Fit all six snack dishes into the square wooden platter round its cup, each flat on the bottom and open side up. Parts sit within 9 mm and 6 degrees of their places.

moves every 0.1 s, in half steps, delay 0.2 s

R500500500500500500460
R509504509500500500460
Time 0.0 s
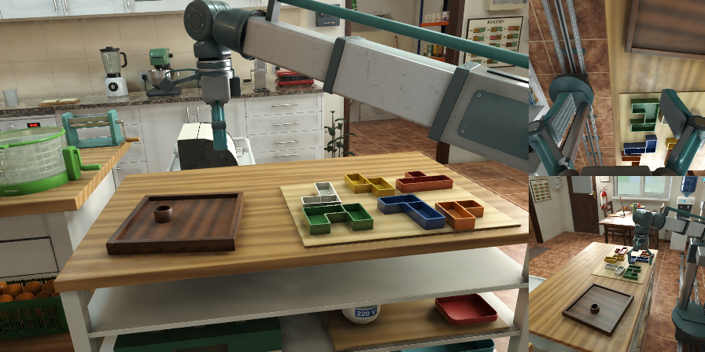C519 R475549445500600500488500599096e495500432

R524510524500500500460
R548520547500502500460
R573530572500504500460
R595540592500504500461
R607548602500504500500
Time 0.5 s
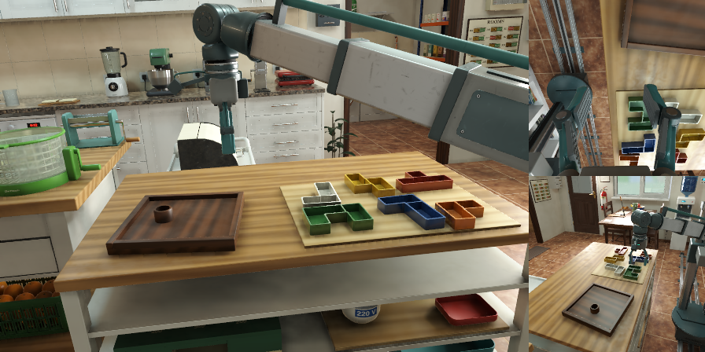C519 R480551450500600500488500599056e498501434

R610550609500504500500
R612552610500504500500
R614556611500504500500
R614558611501504498500
R612562610503504499500
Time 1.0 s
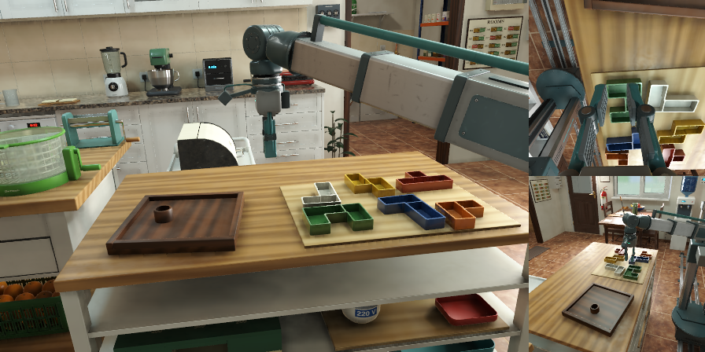C519 R502561471500600499491501600024e517509452

R610566609503504499500
R608572605500504500500
R605580602500504500500
R593584591501504498500
R577584573501504498500
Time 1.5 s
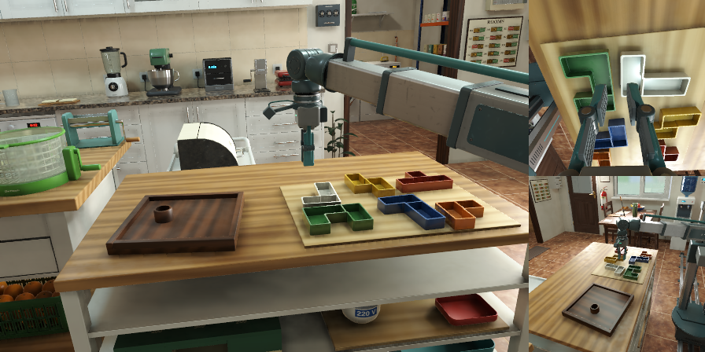C519 R525575494500600499494501600024e537521471

R553574550
R530558529
R515538515
R506520505
R502508501
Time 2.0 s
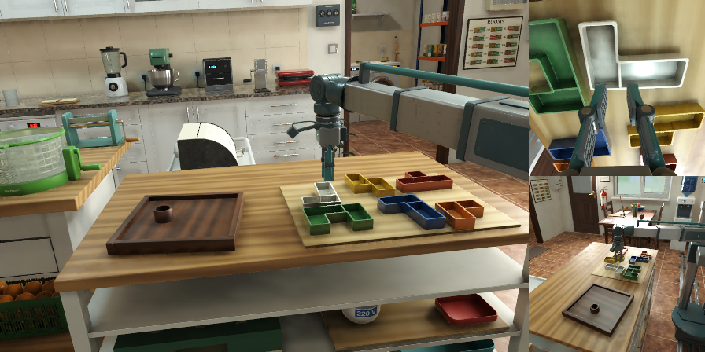C519 R537590506500600499496501600024e549534484

hold
hold
R502516501
R505534503
R505554503500498500500
R505562503
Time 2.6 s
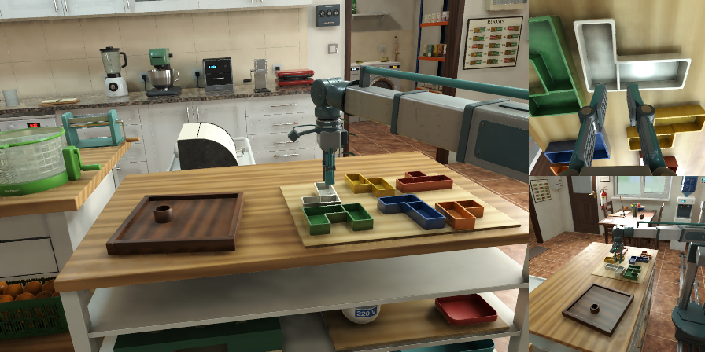C519 R538592506500600500496500600024e549537485

R503556499
R503546499
R500530500
R500520500500500500476
hold
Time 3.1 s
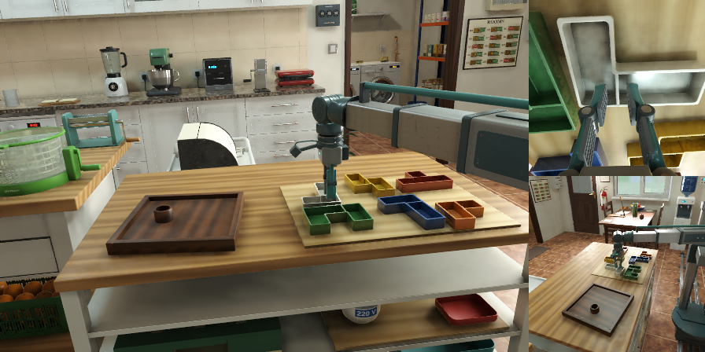C519 R539603507500600500495500600024e550546485

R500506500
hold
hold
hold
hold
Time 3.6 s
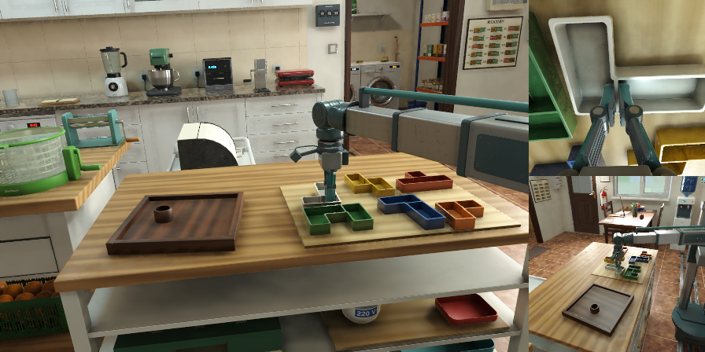C519 R539606507500600500495500600004e550549485

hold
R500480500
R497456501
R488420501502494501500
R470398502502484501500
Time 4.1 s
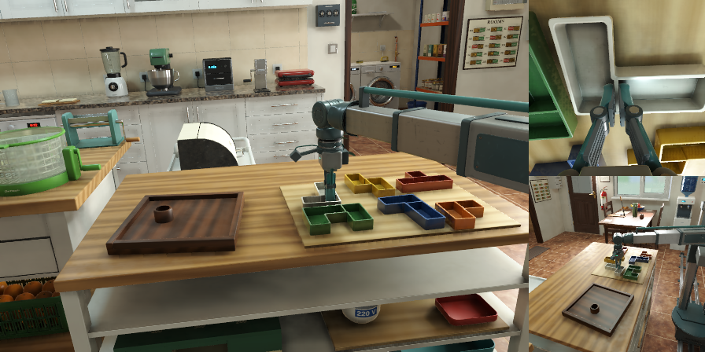C519 R539605507500600500495500600003e550548485

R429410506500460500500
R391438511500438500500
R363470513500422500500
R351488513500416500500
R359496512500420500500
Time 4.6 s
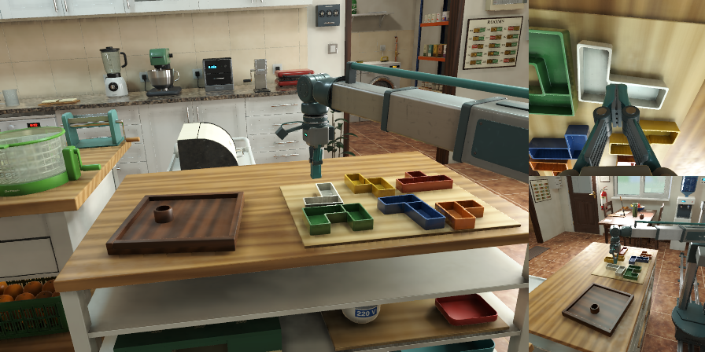C519 R527589508500600500472500596000e542534486

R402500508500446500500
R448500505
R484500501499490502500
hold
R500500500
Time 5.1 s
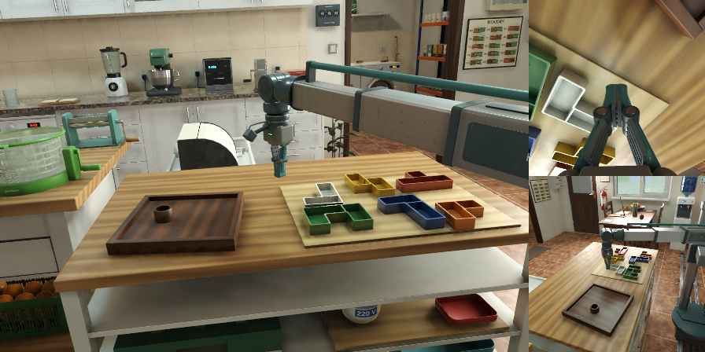C519 R505588510501600500435500576000e520533490

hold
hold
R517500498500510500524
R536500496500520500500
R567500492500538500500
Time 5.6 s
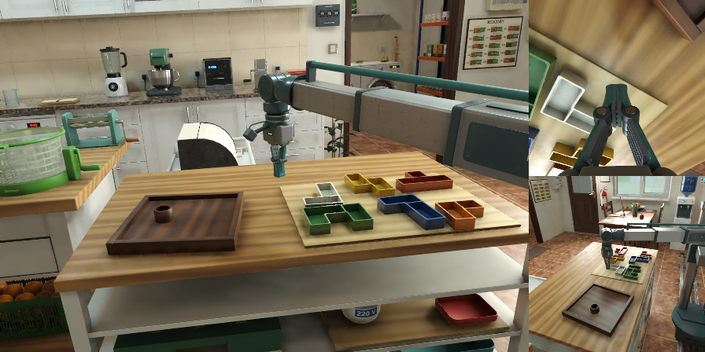C519 R505588510500600500435500576000e520533490

R592502487500552500500
R613508486500562500500
R621514484500566500500
R613520486500562500500
R597520487500554500500
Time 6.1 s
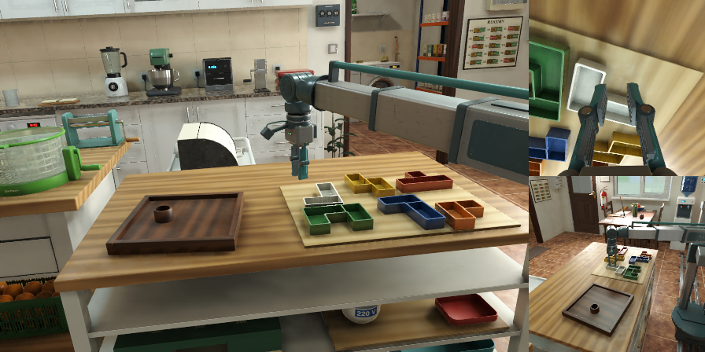C519 R521588508500600500461500592024e532533487

R573518490500542500500
R550514494501528498500
R527508496499516497500
hold
hold
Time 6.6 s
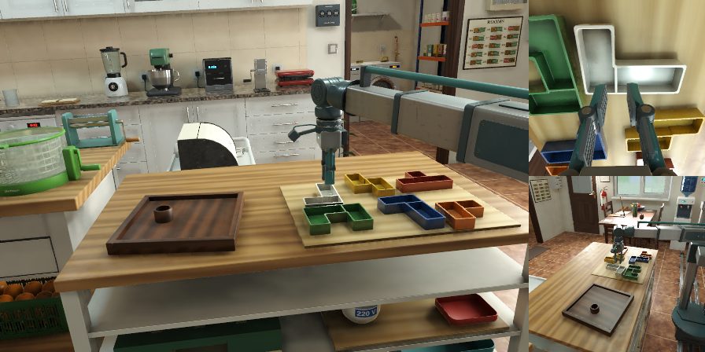C519 R538592506499600500493500600024e550536484

R502500501500500500500
hold
hold
R500516500
R500534500
R500552500
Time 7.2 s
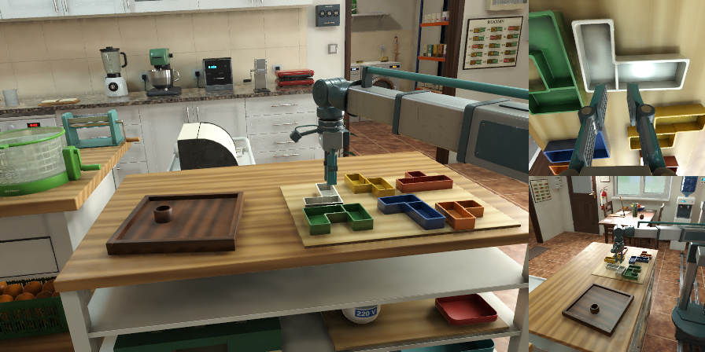C519 R539592506500600500495500600024e551537484

R500560500
R500556500
R500546500
R500530500
R500520500500500500476
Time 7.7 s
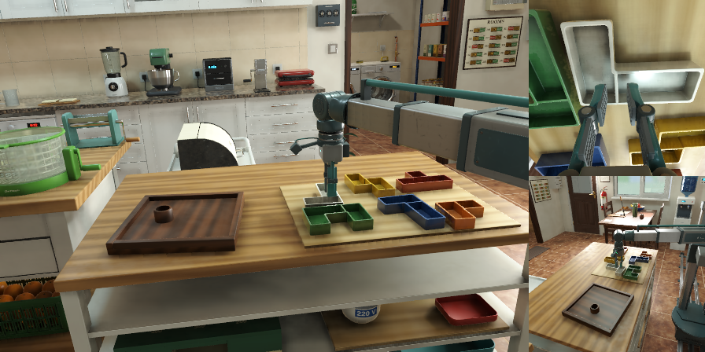C519 R539602506500600500495500600024e551545484

hold
R500506500
hold
hold
hold
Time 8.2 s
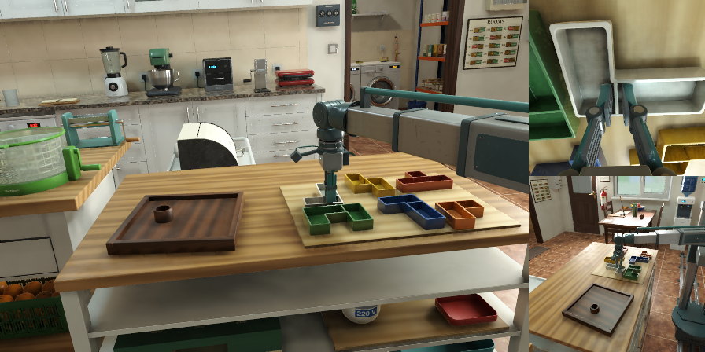C519 R539606506500600500495500600005e551549484

hold
R500480500
R498456499500498500500
R488422501500492500500
R470400502500484500500
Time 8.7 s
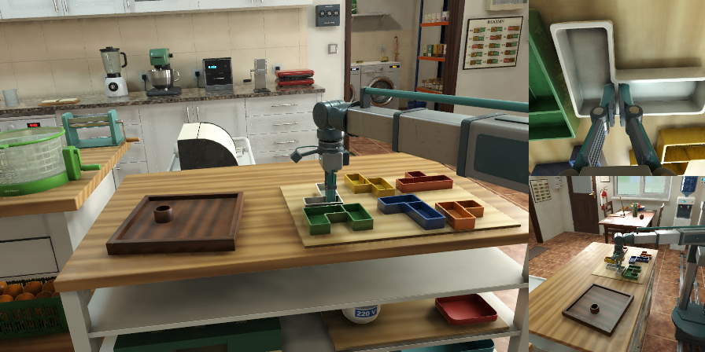C519 R539606506500600500495500600003e551548484

R430410509500462500500
R390436513500440500500
R361466516500424500500
R348484516500416500500
R346494515499414502500
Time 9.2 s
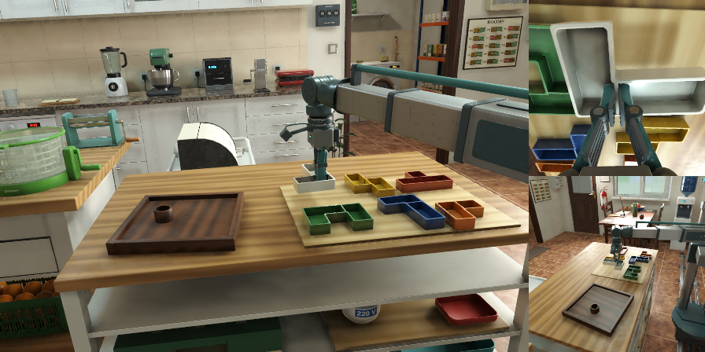C519 R530589507500600500477500597003e542534485

R346496515501414503500
R345498517501414503500
R345498517501414503500
R345502517500414500500
R348506516500416500500
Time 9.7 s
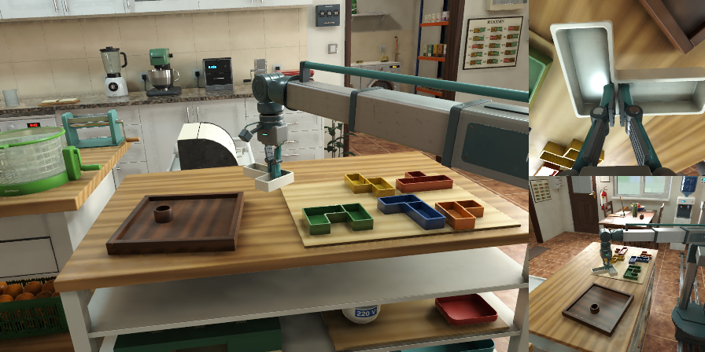C519 R498588510500600500425500566003e513533490

R363514513500426500500
R386522511499438502500
R418526507499454502500
R445524506499470502500
R471514503501484503500
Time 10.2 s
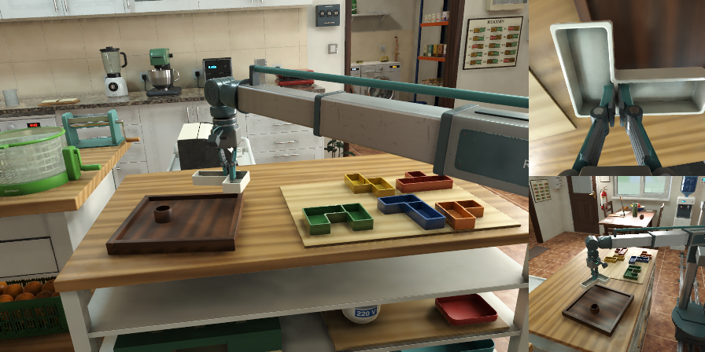C519 R468590513501600500401501516003e485534495

R488506501
hold
R500498500500498500500
hold
hold
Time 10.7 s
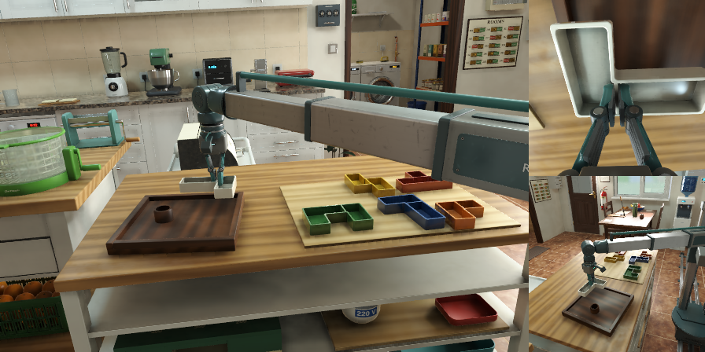C519 R461593514500600500400500502003e479537496

hold
R501506498
R501516498500502500500
R499524497
R498528499
R500532500
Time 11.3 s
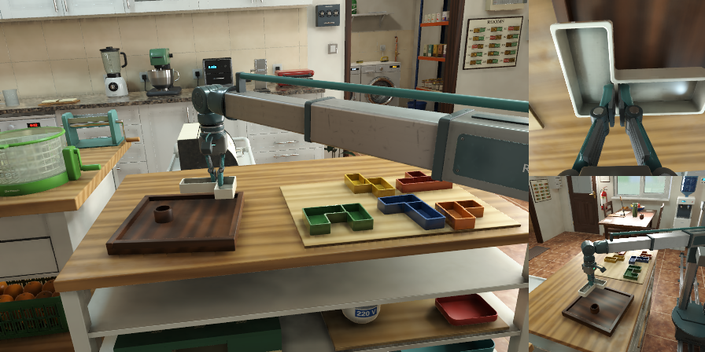C519 R461594514500600500400500502003e479538496

R500532500
R500530500
R500524500
R500520500
R500516500
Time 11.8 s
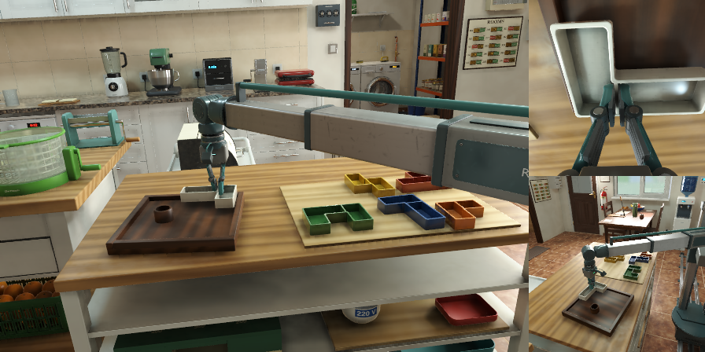C519 R461600514500600500400500502003e478544496

hold
hold
hold
R500502500500500500518
hold
hold
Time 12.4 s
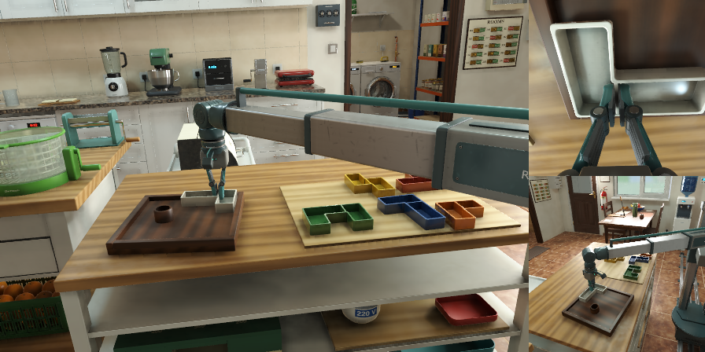C519 R461603514500600500400500502003e478547496

hold
hold
hold
R500490500
R500470500
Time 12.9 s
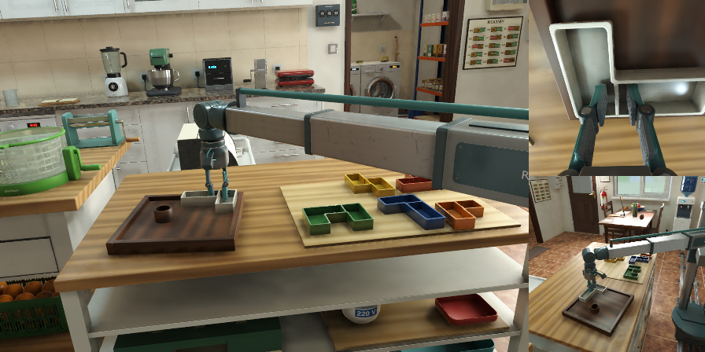C519 R461604514500600500400500502024e478547496

R515446501500504500500
R542424506500510500500
R579424512500520500500
R615444517500530500500
R638470520500538500500
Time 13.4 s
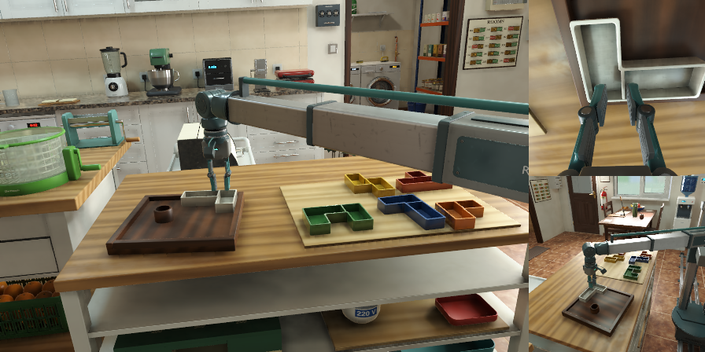C519 R465595514500600500400500505024e480540496

R653486523500542500500
R657496523500544500500
R659498523498544499500
R659500523498544499500
R657500523500544500500
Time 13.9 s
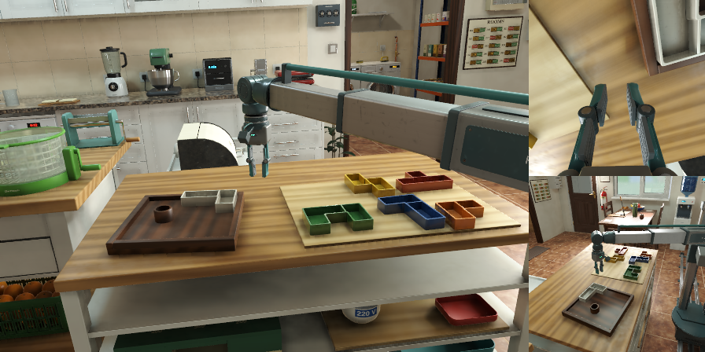C519 R494589519500600500405500532024e506534498

R657500523501544498500
R657500523501544498500
R658500525501542498500
R659500524500542500500
R659500524500544500500
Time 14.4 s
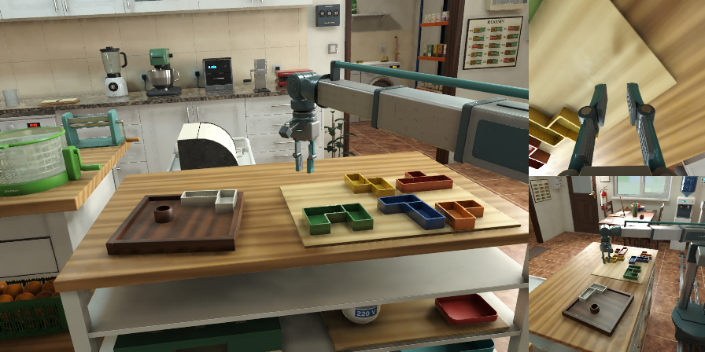C519 R527589524500600500420500560024e536534501

R657500523500544500500
R657500523500544500500
R657500523499544497500
R659500524499544497500
R659500523501542498500
